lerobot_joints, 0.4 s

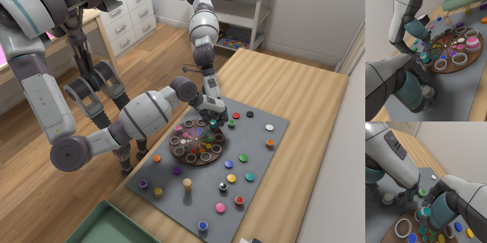R joints 56 25 -64 106 29 -70 33, 626 90 77, 1 0 -100, 82 57 1, 23, tips 21 33 153, 30 78 155, 6 76 154. L joints 64 61 -80 119 39 -44 35, 561 182 44, 0 0 -100, -82 57 0, 46, tips 21 -24 153, 30 -91 155, 6 -91 154. Torso joints 536. Base. Camera 930 -486 846, -42 50 -76, 82 56 -8
{"right_j1.pos": 56.5, "right_j2.pos": 24.9, "right_j3.pos": -63.5, "right_j4.pos": 106.4, "right_j5.pos": 29.3, "right_j6.pos": -70.4, "right_j7.pos": 33.1, "right_grip.pos": 20, "right_thumb_x.pos": 21.4, "right_thumb_y.pos": 32.9, "right_thumb_z.pos": 153.1, "right_index_x.pos": 29.9, "right_index_y.pos": 77.6, "right_index_z.pos": 154.7, "right_middle_x.pos": 5.6, "right_middle_y.pos": 75.8, "right_middle_z.pos": 154.3, "left_j1.pos": 63.6, "left_j2.pos": 61.4, "left_j3.pos": -80.1, "left_j4.pos": 118.8, "left_j5.pos": 39.3, "left_j6.pos": -44.1, "left_j7.pos": 35.4, "left_grip.pos": 39, "left_thumb_x.pos": 21.1, "left_thumb_y.pos": -24.3, "left_thumb_z.pos": 153.1, "left_index_x.pos": 30.1, "left_index_y.pos": -91.2, "left_index_z.pos": 154.6, "left_middle_x.pos": 6.0, "left_middle_y.pos": -91.0, "left_middle_z.pos": 154.3, "t1.pos": 535.7, "forward.pos": 0.0, "left.pos": 0.0, "turn_left.pos": 0.0}

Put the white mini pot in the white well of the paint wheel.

{"right_j1.pos": 55.6, "right_j2.pos": 24.7, "right_j3.pos": -63.9, "right_j4.pos": 105.3, "right_j5.pos": 28.5, "right_j6.pos": -69.0, "right_j7.pos": 32.8, "right_grip.pos": 7, "right_thumb_x.pos": 23.2, "right_thumb_y.pos": 45.2, "right_thumb_z.pos": 150.1, "right_index_x.pos": 29.4, "right_index_y.pos": 67.8, "right_index_z.pos": 151.7, "right_middle_x.pos": 5.8, "right_middle_y.pos": 73.7, "right_middle_z.pos": 153.5, "left_j1.pos": 63.3, "left_j2.pos": 61.2, "left_j3.pos": -80.1, "left_j4.pos": 118.3, "left_j5.pos": 39.1, "left_j6.pos": -43.8, "left_j7.pos": 35.4, "left_grip.pos": 28, "left_thumb_x.pos": 21.2, "left_thumb_y.pos": -30.6, "left_thumb_z.pos": 153.1, "left_index_x.pos": 30.0, "left_index_y.pos": -83.1, "left_index_z.pos": 154.6, "left_middle_x.pos": 6.0, "left_middle_y.pos": -83.3, "left_middle_z.pos": 154.3, "t1.pos": 535.7, "forward.pos": 0.0, "left.pos": 0.1, "turn_left.pos": 0.0}
